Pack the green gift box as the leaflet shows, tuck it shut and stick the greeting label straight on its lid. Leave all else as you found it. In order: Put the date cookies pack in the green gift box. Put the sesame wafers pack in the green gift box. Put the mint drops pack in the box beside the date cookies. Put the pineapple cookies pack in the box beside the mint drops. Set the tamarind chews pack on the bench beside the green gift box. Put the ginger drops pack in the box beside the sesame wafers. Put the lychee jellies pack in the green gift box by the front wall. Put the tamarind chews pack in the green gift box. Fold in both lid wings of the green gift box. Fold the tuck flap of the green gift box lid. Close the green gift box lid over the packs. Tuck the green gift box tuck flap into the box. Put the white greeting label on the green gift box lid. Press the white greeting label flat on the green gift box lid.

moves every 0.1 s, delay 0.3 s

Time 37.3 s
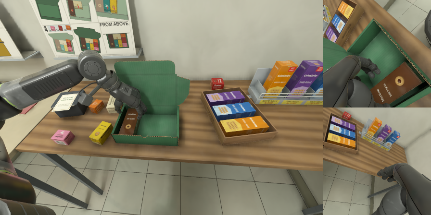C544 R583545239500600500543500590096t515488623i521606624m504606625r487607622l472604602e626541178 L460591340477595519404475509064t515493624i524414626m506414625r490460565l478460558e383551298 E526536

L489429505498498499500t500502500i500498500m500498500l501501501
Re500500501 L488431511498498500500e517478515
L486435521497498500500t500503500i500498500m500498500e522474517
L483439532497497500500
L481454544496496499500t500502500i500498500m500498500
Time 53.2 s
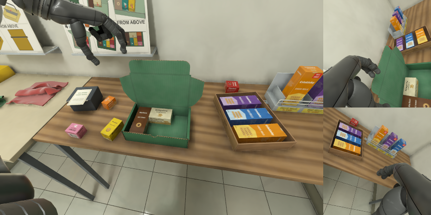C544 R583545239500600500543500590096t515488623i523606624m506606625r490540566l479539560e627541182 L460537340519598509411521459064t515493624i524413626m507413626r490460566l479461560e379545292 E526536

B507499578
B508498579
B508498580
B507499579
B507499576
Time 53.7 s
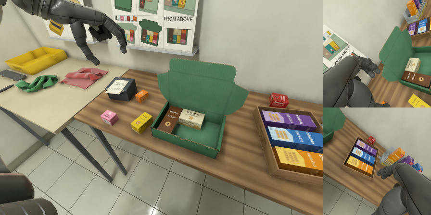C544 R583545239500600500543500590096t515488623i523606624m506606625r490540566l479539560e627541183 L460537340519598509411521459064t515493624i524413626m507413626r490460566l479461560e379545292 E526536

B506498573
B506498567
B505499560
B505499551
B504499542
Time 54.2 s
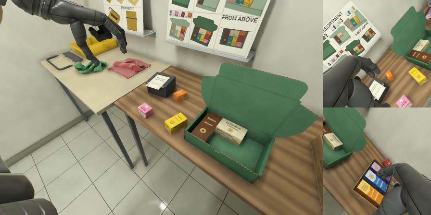C544 R583545239500600500543500590096t515488623i523606624m506606625r490540566l479539560e627541182 L460537340519598509411521459064t515493624i524413626m507413626r490460566l479461560e379545292 E526536

B503499532
B502500521
B501500511
hold
hold
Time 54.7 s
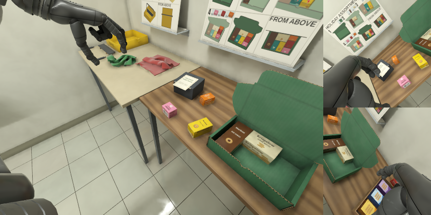C544 R583545239500600500543500590096t515488623i523606624m506606625r490540566l479539560e626541180 L460537340519598509411521459064t515493624i524413626m507413626r490460566l479461560e380545294 E526536

hold
hold
hold
E496500
E478501
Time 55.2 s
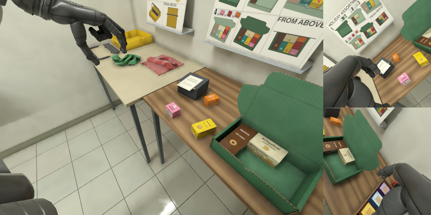C544 R583545239500600500543500590096t515488623i523606624m506606625r490540566l479539560e626541179 L460537340519598509411521459064t515493624i524413626m507413626r490460566l479461560e381545295 E526536

E447503
E413505
E385507
E373507
E378507
E398506
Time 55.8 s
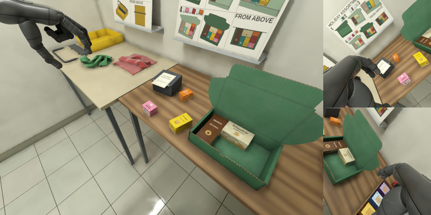C546 R575544264500600500514500599096t515488623i523606624m506606625r490540566l479539560e634540219 L427536323515598514428521434064t515493624i524413626m507413626r490460566l479461560e366544256 E508537

E431504
hold
hold
hold
hold
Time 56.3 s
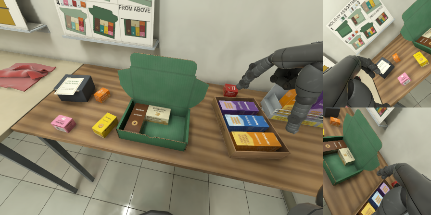C547 R548544296500600500465500594096t515488623i523606624m506606625r490540566l479539560e620540285 L389536278507598520468521408064t515493624i524413626m507413626r490460566l479461560e367544190 E479539

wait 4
R498500499498500501500
R495501499496500504500
R491503498493500506500
R487504496490500508500
R483504495487501511500
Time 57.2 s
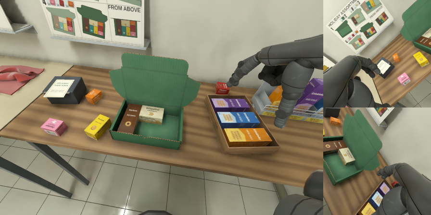C547 R546544296499600499464501593096t515488623i523606624m506606625r490540566l479539560e619540287 L388536276507598520469521407064t515493624i524413626m507413626r490460566l479461560e367544188 E478539

R480502494484501514500
R478501493480502516500
R475499492477504518500
R473496492473506520500
R471492493469508522500
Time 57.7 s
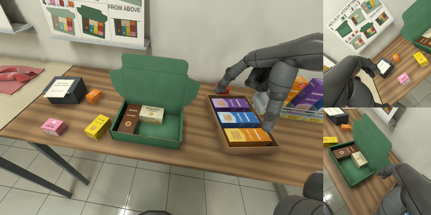C547 R538546293482596478463514592096t515488623i523606624m506606625r490540566l479539560e620542287 L388536276507598520469521407064t515493624i524413626m507413626r490460566l479461560e367544188 E478539

R471487497466511523500e504507493
R471482502462514524500e505506493
R472476510458517525500e505507492
R476472520454519526500
R480470532451522526500
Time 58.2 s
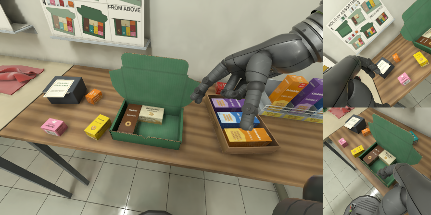C547 R522541289447562442464546582096t515488623i523606624m506606625r490540566l479539560e621545285 L388536276507598520469521407064t515493624i524413626m507413626r490460566l479461560e367544188 E478539

R486470547447525527500
R493474561444528526500
R502482576442530527500
R512494586441531527500
R523507593440532527500
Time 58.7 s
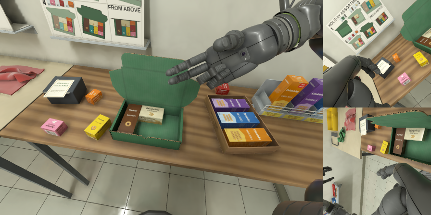C547 R511525304416482449458581541096t515488623i523606624m506606625r490540566l479539560e623549282 L388536277507598520469521407064t515493624i524413626m507413626r490460566l479461560e367544188 E478539

R531521595439533527500
R537535592441533527500
R540548585443533527500
R540557575444532527500
R535562562446531527500
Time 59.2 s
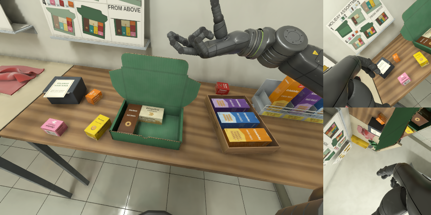C547 R520525350434438541428569488096t515488623i523606624m506606625r490540566l479539560e625552280 L388536277507598520469521407064t515493624i524413626m507413626r490460566l479461560e367544188 E478539

R526560549449529527500
R512551535454524524500
R499537524461517522500
R488521516467512520500
R482508511471508519500
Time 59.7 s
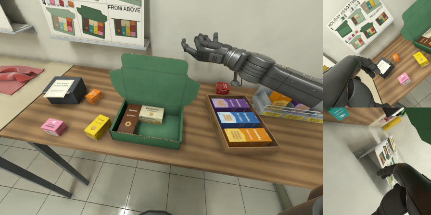C547 R539555385492491599401516494096t515488623i523606624m506606625r490540566l479539560e621553286 L388536276506598520469521407064t515493624i524413626m507413626r490460566l479461560e367544188 E478539

R477497508475505518500
R475491506477503518500e481496522
R473487505477502517500e480497522
R473486503475502517500e479498522
R473488500473503515500e476497523
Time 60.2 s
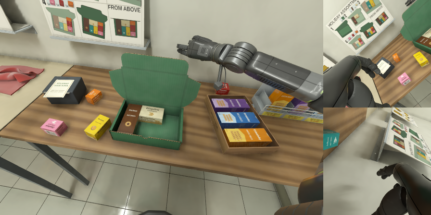C547 R533565392503542591402484510096t515488623i523606624m506606625r490540566l479539560e613552297 L388536276506598520469521407064t515493624i524413626m507413626r490460566l479461560e367544188 E478539

R475493496470503513500e475498522
R479500493469504510500e475500520
R485506490471504506500e477504517
R490509488474504503500e480505514
R494509488477504501500e484505511
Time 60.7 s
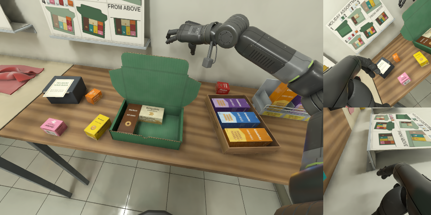C547 R520562392491577563409468527096t515488623i523606624m506606625r490540566l479539560e601550308 L389536276507598520469521407064t515493624i524413626m507413626r490460566l479461560e367544188 E478539

R497510488479504501500e485507510
R498509488481503500500e487507508
R499507488484502500500e489506506
R499506489487502499500e490504506
R500505491489502499500e491505505
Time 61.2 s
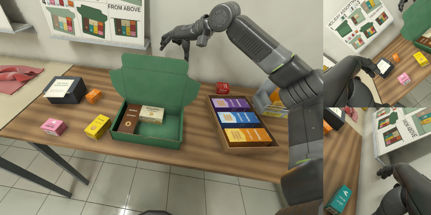C547 R515567385490596527413479544096t515488623i523606624m506606625r490540566l479539560e593553313 L389536276507598519469521407064t515493624i524413626m507413626r490460566l479461560e368544187 E478539

R500504493491501499500
R501502494493500500500
R501501496496500500500
hold
hold
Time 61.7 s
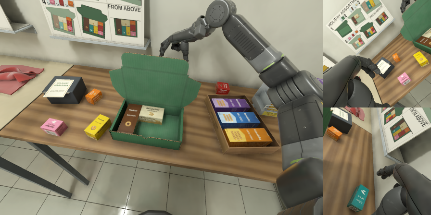C547 R515571380492599507414490550096t515488623i523606624m506606625r490540566l479539560e590555315 L389536276507598520469521407064t515493624i524413626m507413626r490460566l479461560e368544187 E478539

hold
R499511510499501499500t500501500i500499500m500499500
R495525521499501498500t500502501m500498500
R486541529499501498500
R479546530499500498500
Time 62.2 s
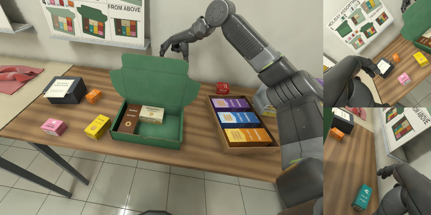C547 R515572380492600505414491550096t515488623i523605624m506606625r490540566l479539560e589555316 L389536276507598520469521407064t515493624i524413626m507413626r490460566l479461560e367544188 E478539

R478544523
R483535515500501499500
R491521506
hold
R501500500501500500500
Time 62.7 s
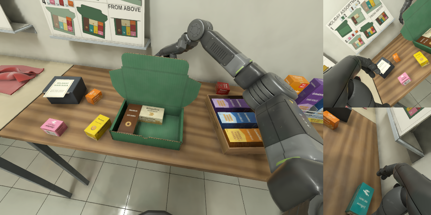C548 R506592392495600502414495551096t515490624i523605624m506605625r490540566l479539560e576562320 L389536276507598519469521407064t515493624i524413626m507413626r490460566l479461560e368544187 E478539

hold
hold
R502512499500499500500
R504525499500498500500
R505532499500498500500
R503527500
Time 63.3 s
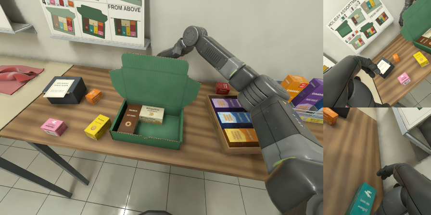C547 R505595393496600503414495551096t515490624i523605624m506605625r490540566l479539560e575564320 L389536276507598520469521407064t515493624i524413626m507413626r490460566l479461560e368544187 E478539

R501516499
R500506499
hold
Rt500505501i501494501m500497500
Rt500511501i501488501m500492500
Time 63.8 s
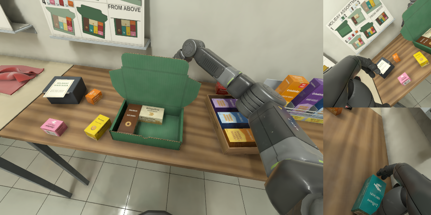C547 R506607393496600502413495549096t515490624i523605624m506605625r490540566l479539560e575569319 L389536276507598520469521407064t515493624i524413626m507413626r490460566l479461560e368544187 E478539

Rt500512501i500487501m500488500
Rt500504500i500499500m500489500
Rt500497500i500503500m500495500
Rt500504500i500497500m501500500
Rt500512501i499492501m500498500r500500498l500500498
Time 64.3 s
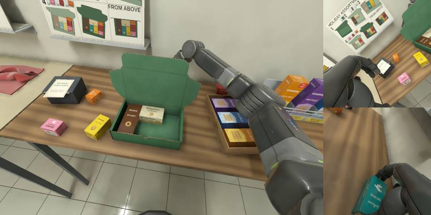C547 R507607393496600503413495549081t515498625i524594625m506595625r490540566l479539560e575569319 L389536276507598520469521407064t515493624i524413626m507413626r490460566l479461560e368544187 E478539

Rt500518501i499490501m500496500r500500497
R501497499m500493500r500500497l501500497
R501489499r500500497
R501478500i500491501m500493500r500500497l501500497
R501467500r500500497e499483503
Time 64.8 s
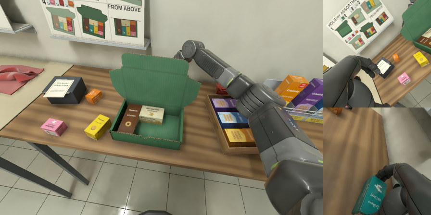C547 R506607393496600502413495549079t515500625i524594626m506595625r490540564l479540558e575569319 L389536276507598520469521407064t515493624i524413626m507413626r490460566l479461560e368544187 E478539

R500461499r500500497l500500498e499480503
R501471499t501515501r500500497l500500498
hold
Rr500501498l500501498
hold
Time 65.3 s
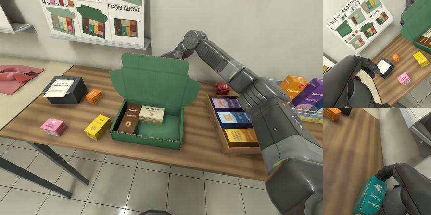C547 R507594393496600503413495549079t515500625i524593626m506594625r490540560l479540554e575562320 L389536276507598520469521407064t515493624i524413626m507413626r490460566l479461560e368544187 E478539

hold
R508500491500491501500r499501499l500501499
R517501482500481501500
R526504474500472501500
R530505470500467500500r500501499
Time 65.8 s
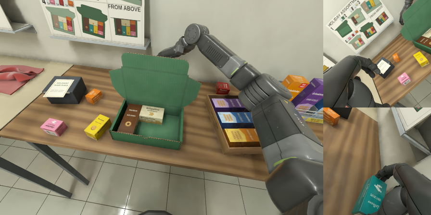C547 R507593393496600502413495549079t515500625i524593626m506594625r490541557l479541552e576562320 L389536276507598520469521407064t515493624i524413626m507413626r490460566l479461560e368544187 E478539

R532506468500464500500
R532505468500463501500
R532505468499463501500
R532504467499463500500e506498498
R532504466499463500500
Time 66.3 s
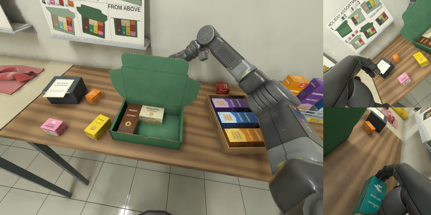C547 R519596380494600501400494501079t515500625i524593626m506594625r490542556l478541551e583566317 L389536276507598520469521407064t515493624i524413626m507413626r490460566l479461560e367544187 E478539

R531504466499464500500
R527504470499469500500
R520503477499476500500
R512501487499486499500
hold
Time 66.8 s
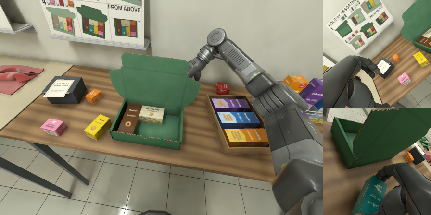C547 R534598364494600497418494444079t515500625i524593626m506594625r490542556l478541551e587566315 L389536276507598520469521407064t515493624i524413626m507413626r490460566l479461560e367544187 E478539

hold
hold
R501504499
R501510499
R501514499
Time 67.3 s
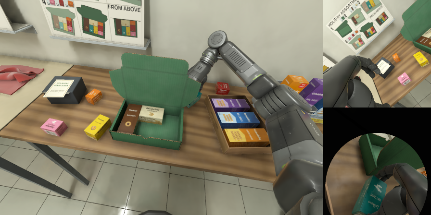C547 R538599360496600495428493431079t515500625i524593626m506594625r490542556l478541551e588566315 L389536276507598520469521407064t515493624i524413626m507413626r490460566l479461560e367544187 E478539

R501514500
R500512499501500500500t502515501i499492500m499493500r500501499
R500509499t502511501i499494500m499495500
R500505499t500504500i500498500m500498500r500501500
Rt499500500i501501500m501501500r500499500
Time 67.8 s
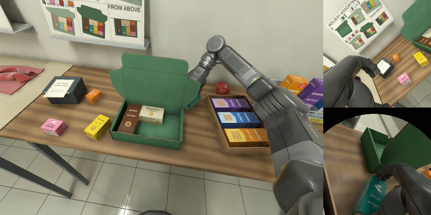C547 R538605360496600495428494431079t515500625i524593626m506594625r490542556l478541551e588569314 L389536276507598520469521407064t515493624i524413626m507413626r490460566l479461560e367544187 E478539

Rt499499500m501502500
Rt499499500i500502500m500502500
Rt500498500i500503500m500503500
Rt500495500i499503501m500506500r500500502l500499501
Ri500503501r500500504l500499504
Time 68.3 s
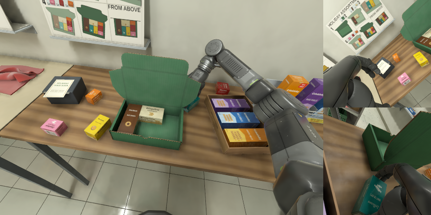C547 R538607360496600496428494431083t515497624i524595625m507596625r490542556l478541551e588570314 L389536276507598520469521407064t515493624i524413626m507413626r490460566l479461560e367544187 E478539

Ri500504500r500499507l500499503
Rl501499506
R501498499r500500504
R501494499r500500502
R501491499r500500502
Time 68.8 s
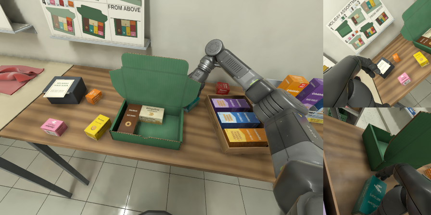C547 R538607360496600496428494431094t515492624i524601626m507601625r490541562l478540556e588570314 L389536276507598520469521407064t515493624i524413626m507413626r490460566l479461560e367544187 E478539

R501492499l500500501
hold
Rr500499501
hold
hold
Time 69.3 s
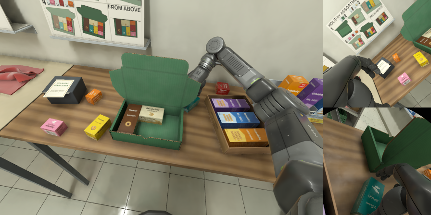C547 R538604360496600496428494431094t515492624i524602626m507601625r490540566l479539559e588569314 L389536276507598520469521407064t515493624i524413626m507413626r490460566l479461560e367544187 E478539

R500489500
R499480500500503500500t500502500i499498500m500498500e501490502
R500480500500516500500i499500500m500499500e514492494
R501488499499530500500t500506501i500498500m500497500r500501499l500500499e528498484
R503494499499539501500t500503500i500496500m500496500r500501500l500499500e537501477
R502495499500541502500t500507500i500493500m500493500e539499473
R502495499500542502500t500508500i500490500m500490500r500500501
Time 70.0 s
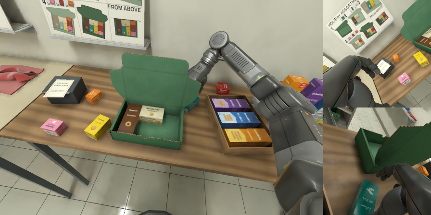C547 R538599360496600496416494446090t515495625i523601626m507600625r490540566l479539559e593567312 L389536276507598520469521407064t515493624i524413626m507413626r490460566l479461560e368544187 E478539

R501494499500542501500t500502500i500501500m500499500
R501495499500542501500t500507500i500498500m500496500r500500498l501501498
R500494499501541501500t500502500i500498500m500496500r500499500l501500500
R501494499501541501500i500492500
R501495498501540501500t500502500i500497500m500496500r500500501l500500501
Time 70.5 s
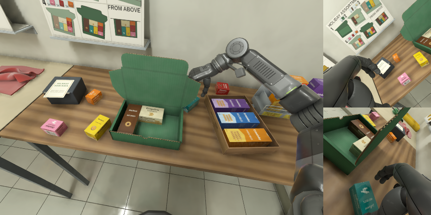C547 R538597361493600500401493513075t515503625i524594626m507593626r490541566l479539559e610565299 L388536277507598520469521407064t515493624i524413626m507413626r490460566l479461560e367544188 E478539

R501496498501535501500i500498500
R500496499501527501500i500498500
R500497500501515501500
R500498500500506501500i500502500m500498500
Rt500506500i500499500m500495500r500500498l500500499
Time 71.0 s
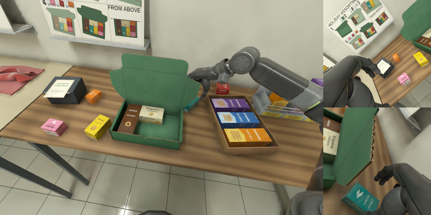C547 R539595360494600506426492567064t515507625i523587626m507586625r490540566l479539559e617560291 L388536277507598520469521407064t515493624i524413626m507413626r490460566l479461560e367544188 E478539

Rt500498500i500502500m500499500r499500500l500500501
Rt500503500i500498500m500498500r500500499l500500499
R500506499t500498500m500503500r500500501l500500501
R499519497500501499500t500503499i500500499m500500499l501500500
R499529496t500507499i500498499m500497499r500500498l500500498
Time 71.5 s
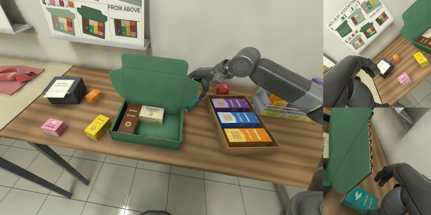C547 R539595361493600506430491571061t515509625i523587626m507583626r490540565l479539559e618560291 L388536277507598520469521407064t515493624i524413626m507413626r490460566l479461560e367544188 E478539

R500531497t500510499i500497500m500495499r500500497l501500497
R501523499t500496500i500499500m500502500r500500501l500500501
R501511500i500501500m500504501r500500502l500500502
hold
hold
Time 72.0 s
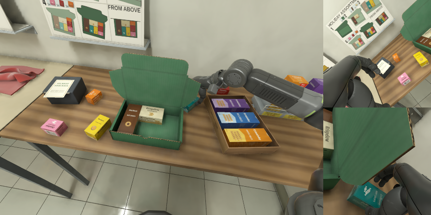C547 R538606360494600506430492571051t515516624i523584625m507581625r490540564l479539558e618562290 L388536277507598520469521407064t515493624i524413626m507413626r490460566l479461560e367544188 E478539

Rt500507500i500494500m500494500
R500499499t500513500i500488500m500488500
Ri500488500m500488500
Rt500501500i500499500m500499500
Rt500506499i500499500m500498499r500500498l500500499
Rt501513498i500496499m499496498r500500497l501500497
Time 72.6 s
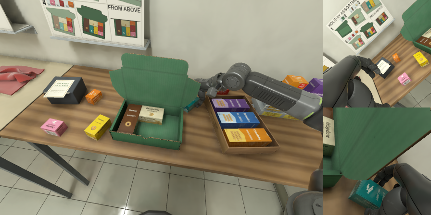C547 R538607360494600506430492571045t515517625i524577625m507577626r490540566l479539559e618562290 L388536277507598520469521407064t515493624i524413626m507413626r490460566l479461560e367544188 E478539

R500494500t501514498i499494499m499494498
R500484500t501514498i499492499m500492498r500500497l501501497
R500472500m500492498r500500497
R500462499i500492499l500500498
R500465499t500514497r500500497l500500498
R500479499
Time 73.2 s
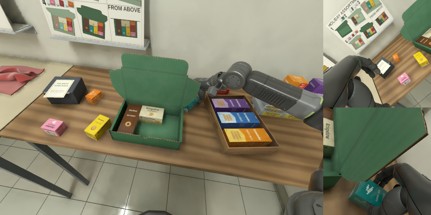C547 R538604360494600506430492571041t516519624i523576625m506576625r490540562l479540556e618561290 L388536277507598520469521407064t515493624i524413626m507413626r490460566l479461560e367544188 E478539

Rr500501497l500501498
hold
hold
Rr499501499l500501498
hold
